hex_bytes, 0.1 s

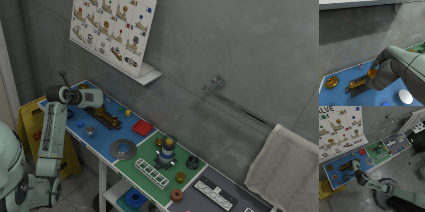R -195 886 1055, -13 76 63, 98 0 20, 21, tips 20 28 149, 20 84 150, 8 52 89, -14 49 80. Camera 988, 8 64 76, 99 -12 0

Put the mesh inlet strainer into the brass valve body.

81E86D851800800800CB08007DB8007FF82A809800800800800800800
